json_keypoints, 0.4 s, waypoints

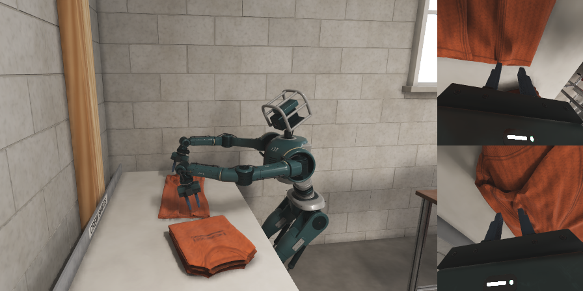R 663 -340 877, 29 0 -96, -90 33 -28, 33. L 579 200 864, -26 1 -97, -97 5 26, 34. Base. Camera 671 1663 1527, -14 -96 -23, -99 14 0
{"right": {"points": [628.2, -341.0, 992.0, 687.3, -349.1, 884.6, 639.5, -331.7, 870.0]}, "left": {"points": [609.7, 198.4, 979.5, 552.8, 201.1, 870.5, 605.4, 198.1, 856.6]}, "base": [0.0, 0.0, 0.000]}

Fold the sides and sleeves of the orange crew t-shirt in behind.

{"right": {"points": [615.8, -335.9, 1057.5, 674.8, -341.2, 949.3, 621.0, -330.1, 934.4]}, "left": {"points": [597.7, 209.4, 1034.0, 558.7, 211.3, 916.8, 616.9, 208.0, 912.0]}, "base": [0.3, -0.1, 0.000]}
